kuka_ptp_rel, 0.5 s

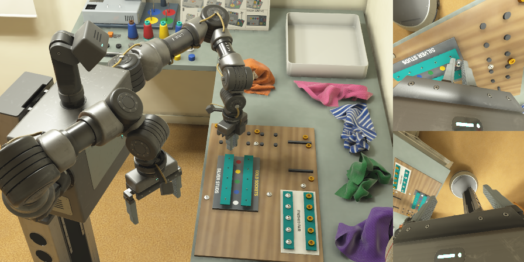R joints 153 31 -111 122 -73 52 -151, 372 -212 456, 0 0 -100, -50 -86 0, 110. L joints 97 70 -116 127 -73 -10 124, 358 426 79, 0 0 -100, 36 93 0, 17. Torso joints 748. Base. Camera 790 -994 1452, -28 70 -66, 94 35 -3

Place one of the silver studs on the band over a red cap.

R: PTP_REL {A1 -0.11, A2 0.08, A3 0.02, A4 0.16, A5 0.09, A6 -0.15, A7 0.14}
L: PTP_REL {A1 -0.17, A2 -3.13, A3 -1.80, A4 1.30, A5 1.63, A6 -1.45, A7 3.93}
L: GRIP(13.6)
SET_torso({t1 1.0})
